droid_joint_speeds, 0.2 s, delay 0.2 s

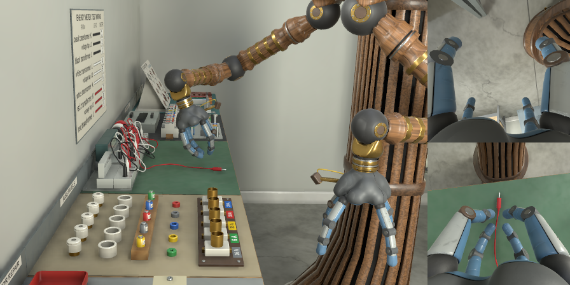R joints 39 58 -94 99 80 -100 25, 522 -85 76, -40 5 -92, 72 63 -28, 31, tips 0 -26 179, 26 0 179, 0 26 179, -25 0 179. L joints -25 -54 67 129 48 -97 96, 158 598 51, 0 0 -100, 45 -89 0, 195, tips 0 110 179, 110 0 179, 0 -110 179, -110 0 179. Torso joints 459. Base. Camera 550 1700 576, -3 -97 -25, -100 3 3

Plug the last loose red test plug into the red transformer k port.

[-0.04, 0.01, -0.08, -0.24, 0.44, 0.00, -0.02, 0.84, 0.000, 0.000, 0.000, 0.000, 0.000, 0.000, 0.000, 0.000, 0.000, 0.000, 0.000, 0.000, 0.00, 0.00, 0.00, 0.00, 0.00, 0.00, 0.00, 0.00, 0.000, 0.000, 0.000, 0.000, 0.000, 0.000, 0.000, 0.000, 0.000, 0.000, 0.000, 0.000, 0.001, 0.000, 0.000, 0.00]
